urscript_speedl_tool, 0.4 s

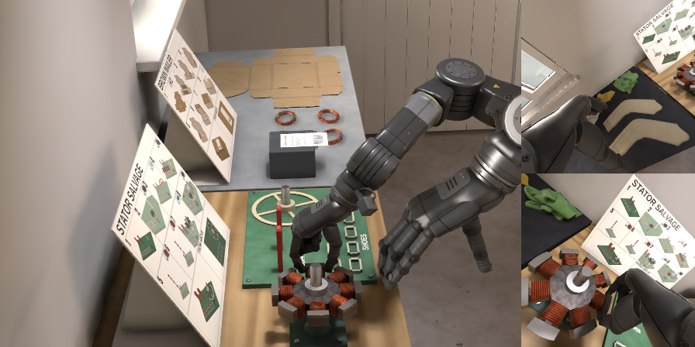R 53 845 1281, 0 100 0, -100 0 2, 18, tips 15 24 124, 15 70 125, 6 44 65, -10 41 58, -21 40 53. L 183 579 864, 0 100 0, 100 0 2, 96, tips 15 12 123, 21 -106 124, 4 -106 125, -13 -107 122, -28 -104 102. Base. Camera 939, -2 45 89, 100 5 0

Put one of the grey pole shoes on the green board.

speedl(in_tool([0.003, -0.028, -0.001, 0.00, 0.00, 0.39]), a=5) # right
rq_move(247) # right
set_thumb([0.000, 0.000, 0.000]) # right
set_index([0.000, 0.000, 0.000]) # right
set_middle([0.000, 0.003, -0.004]) # right
set_ring([0.000, 0.000, 0.000]) # right
set_little([-0.001, 0.002, -0.003]) # right
speedl(in_tool([0.000, 0.000, 0.000, 0.00, 0.00, 0.00]), a=5) # left
rq_move(0) # left
set_thumb([0.000, 0.000, 0.000]) # left
set_index([0.000, 0.000, 0.000]) # left
set_middle([0.000, 0.000, 0.000]) # left
set_ring([0.000, 0.000, 0.000]) # left
set_little([0.000, 0.000, 0.000]) # left
set_base([0.000, 0.000, 0.000])
